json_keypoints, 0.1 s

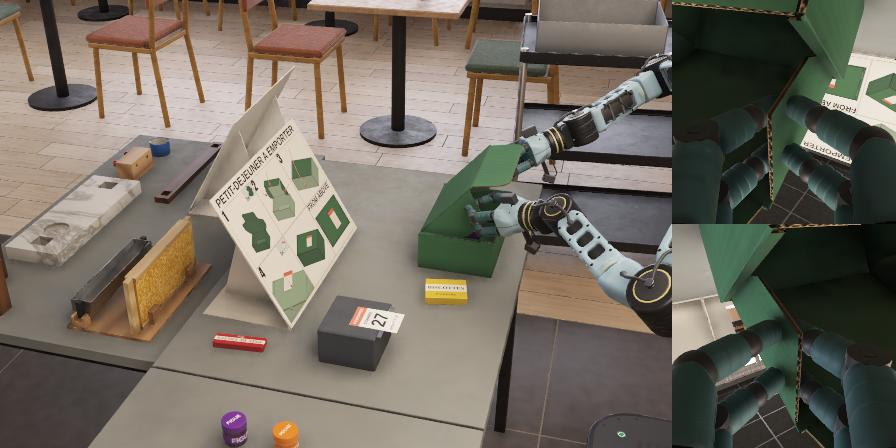R 510 -134 145, 82 47 -33, -40 88 25, 0, tips 19 -9 130, 19 7 132, -19 8 132, -19 -7 130. L 511 93 144, 82 -47 -34, 40 88 -24, 0, tips 19 8 130, 19 -7 131, -19 -9 132, -19 6 130. Base. Camera 287 1698 1018, 27 -83 -49, -95 -30 -2
{"right": {"points": [411.4, -190.6, 185.3, 513.6, -143.3, 142.7, 505.6, -125.7, 147.7], "thumb": [18.6, -8.5, 130.3], "index": [18.6, 6.6, 131.5], "middle": [-18.6, 8.1, 132.0], "ring": [-18.6, -6.9, 129.9]}, "left": {"points": [413.3, 149.2, 184.0, 515.3, 101.9, 141.1, 507.2, 84.2, 145.9], "thumb": [19.0, 8.0, 130.3], "index": [18.6, -7.2, 131.1], "middle": [-18.6, -8.9, 131.8], "ring": [-18.6, 5.8, 129.7]}, "base": [0.0, 0.0, 0.000]}

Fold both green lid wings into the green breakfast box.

{"right": {"points": [400.0, -192.8, 152.4, 506.3, -143.6, 124.5, 497.1, -126.0, 127.6], "thumb": [18.6, -0.6, 127.4], "index": [18.6, -7.8, 124.4], "middle": [-18.6, -7.9, 124.0], "ring": [-18.6, 1.4, 126.4]}, "left": {"points": [401.0, 151.9, 152.4, 507.2, 102.5, 124.4, 497.9, 85.0, 127.5], "thumb": [18.9, -0.1, 127.2], "index": [18.6, 6.8, 123.8], "middle": [-18.6, 7.5, 123.2], "ring": [-18.6, -2.5, 125.7]}, "base": [0.2, 0.0, 0.000]}
